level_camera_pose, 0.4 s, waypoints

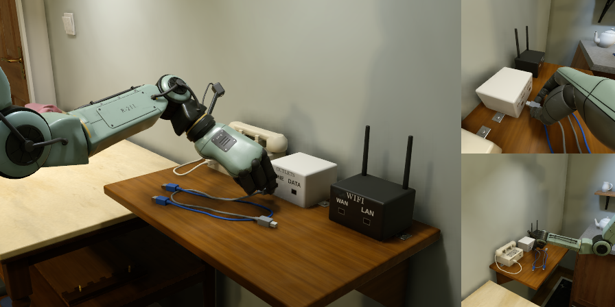R 62 386 941, 41 85 32, 63 -1 -78, 3, tips 20 40 148, 21 71 149, 8 54 75, -14 52 67. Camera 424, 0 32 95, 100 1 0
R515596485541585532563499422003t500500500i500500500m500500500r500500500

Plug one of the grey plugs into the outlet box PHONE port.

R515596486539585536570498429000t501506499i501496499m500500501
